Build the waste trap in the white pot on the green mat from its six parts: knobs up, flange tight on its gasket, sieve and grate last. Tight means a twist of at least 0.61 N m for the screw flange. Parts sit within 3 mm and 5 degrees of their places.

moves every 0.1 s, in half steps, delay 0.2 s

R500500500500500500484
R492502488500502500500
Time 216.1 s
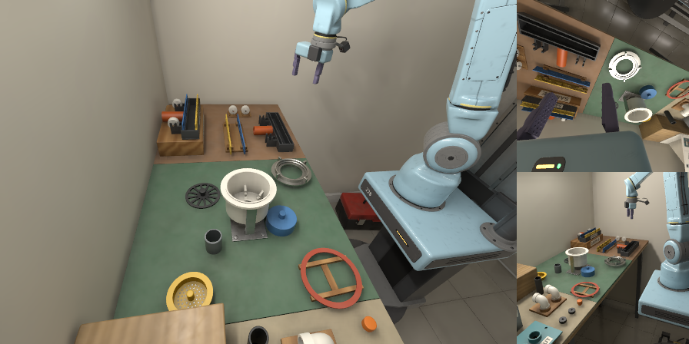C540 R547559436500600501570500428072e614479399

R480502471500504500500
R461504445500512500500
R446508425500526500500
R435510410500540500500
R431510405498550501500
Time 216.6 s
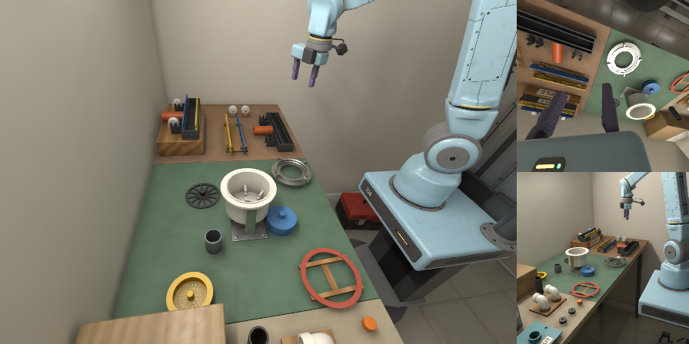C540 R541560428500600501564500423056e612480398

R433512404498558501500
R432514402500564500500
R433514404500566500500
R434514406498566501500
R434516406498566501500
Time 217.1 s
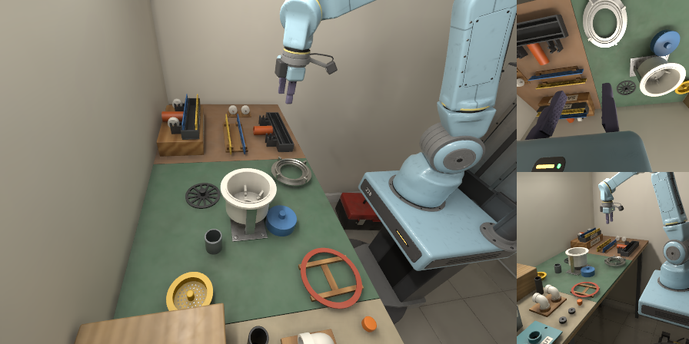C540 R523563401501600501517501401056e599483393

R434518406500566500500
R431520405500566500500
R432520406498566501500
R434522406499566503500
R434524408500566500500
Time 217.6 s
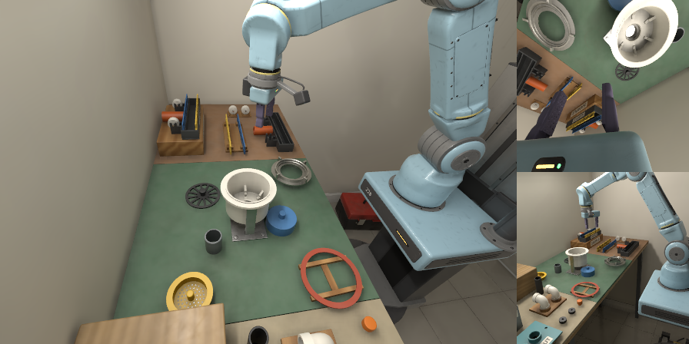C540 R504567375501600500456501410056e583492383

R434528406500566500500
R435532410500566500500
R437538411500566500500
R438544413501566502500
R446554425499562503500
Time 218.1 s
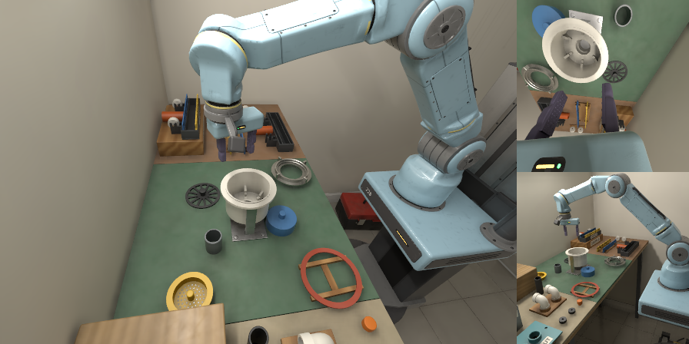C540 R486574350501600500412501453056e566507366

R459566440498556501500
R475580462500546500500
R489594480500536500500
R501590496498528501500
R504576501499520503500
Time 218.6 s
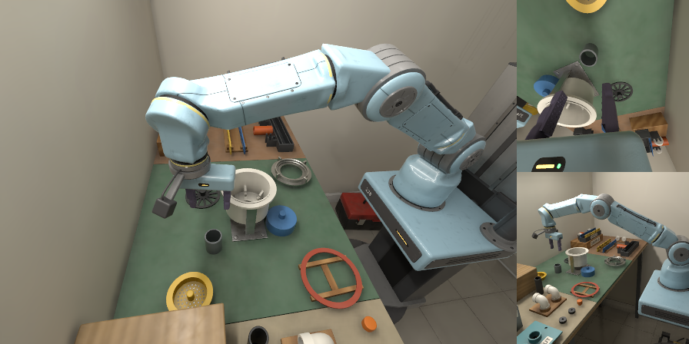C540 R475593332501600500400501503056e553530352

R504558499501514502500
R502536499500508500500
R501520502
hold
R501500502500500500500
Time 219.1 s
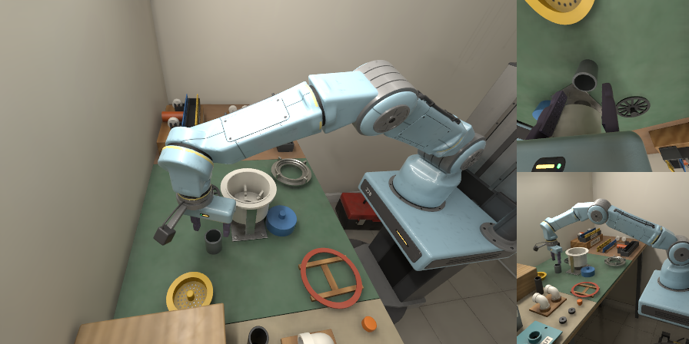C540 R476609332500600500402500517056e552535349

hold
R500500500
hold
R502504499500500500494
R508518499
R514532498501500502500
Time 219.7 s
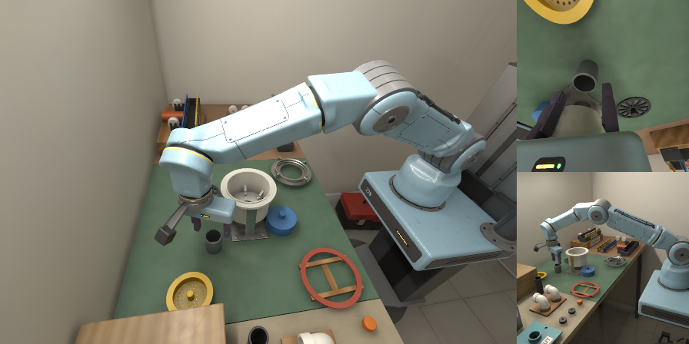C540 R476609332500600500402500518056e552535349

R511534496
R506522498500500500483
R502512499
R502504499
hold
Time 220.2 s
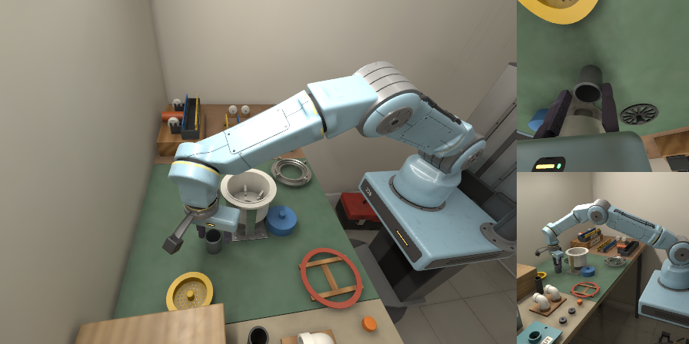C540 R478616332499600500402499518044e552536348

hold
R502498499
R502478499500502500490
R500450500
R498416501500504500500
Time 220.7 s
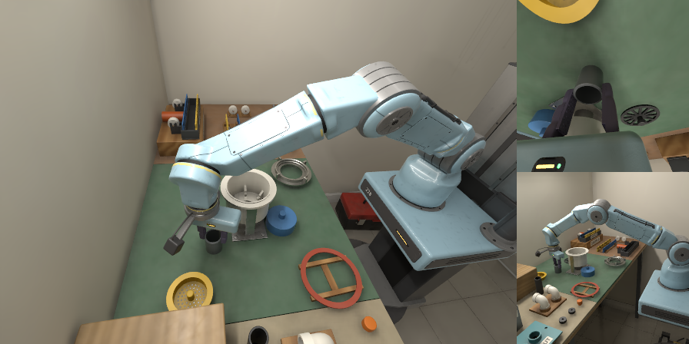C540 R478616332500600500402500518038e552535348

R498394501500508500500
R501384504500510500500
R508386512500510500500
R524404536500510500500e532438527
R542432558502508499500e545424534
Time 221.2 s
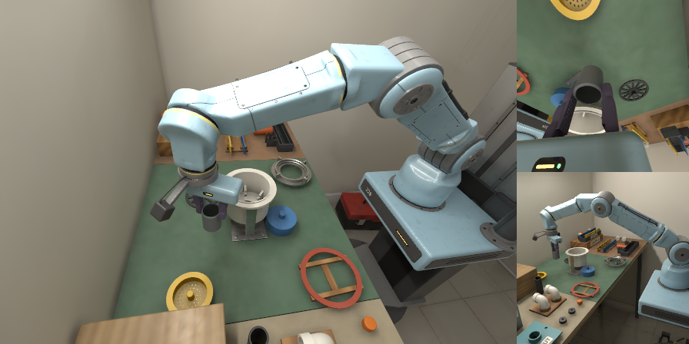C540 R479590332499600500403499524038e556527350

R556468576
R562498581500502500500
R555518573
R541524556
R525526532
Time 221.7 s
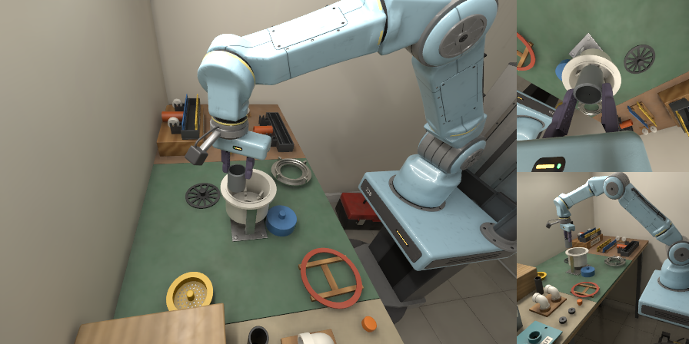C540 R492579350499600500404499529038e569507358

R514522517
R504512507
hold
hold
hold
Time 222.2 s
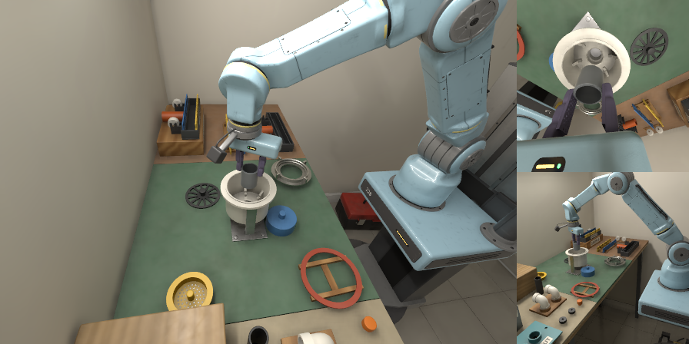C540 R497584357499600500404499529038e572503362

R500524500
R502552499501500497500
R502570499
R502574499
R501562502
R501548502
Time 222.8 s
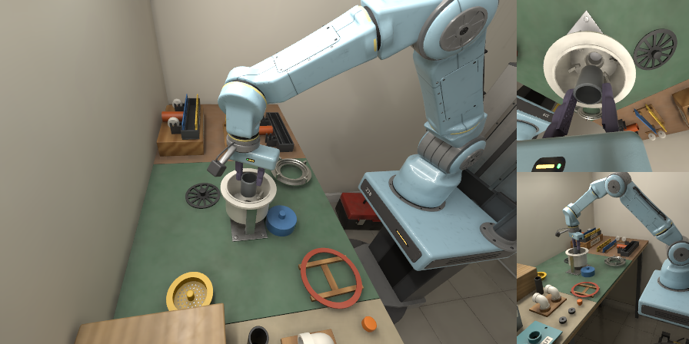C540 R497594357501600501404500529038e569506360

R500536500
R502530499
R502524499
R502520499
R502512499
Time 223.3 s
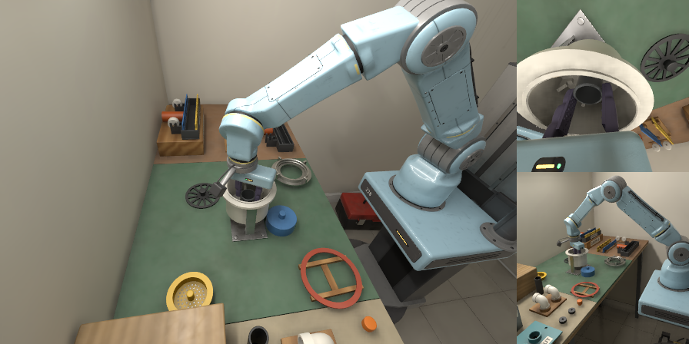C540 R497607357500600501404500529038e564511359

hold
hold
R500500500500500500512
R498500501
hold
hold
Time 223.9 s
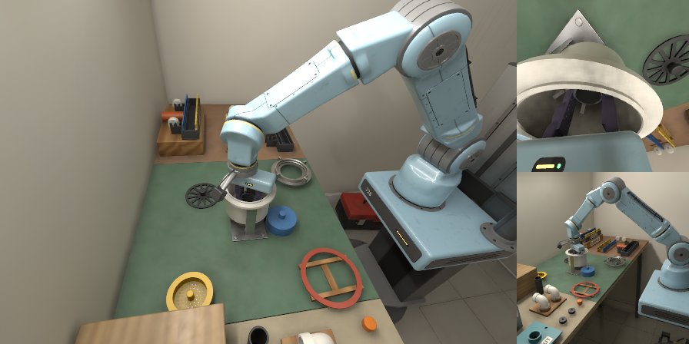C540 R497609357500600501404500529038e564512359

hold
hold
hold
hold
R500476500
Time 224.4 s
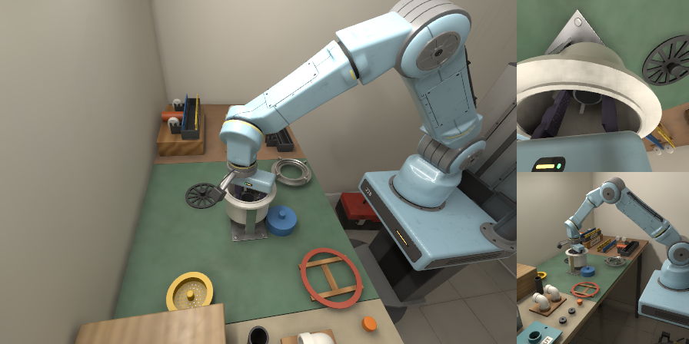C540 R497609357500600501404500529050e563513359

R500448500
R502416499498500501500
R508398498494500500484
R530400496485500505500
R553416495475502508500
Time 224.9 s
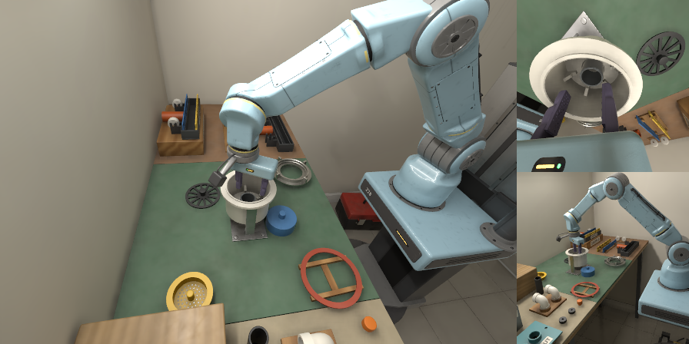C540 R497596357500600499404500529050e567508360

R571452492470512510500
R579486489470528512500
R571510492477550512500
R561524495478568511500
R549536497482576514500
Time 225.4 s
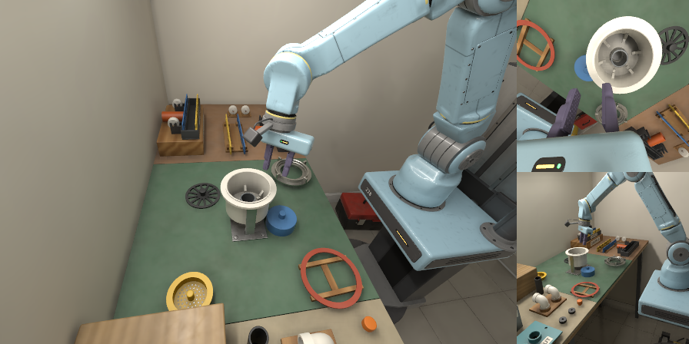C540 R514582355488596477410499544034e586491370

R540540500486576515500
R527538500490564514500
R517534501492552513500
R512528505495540512500
R508520504499528509500
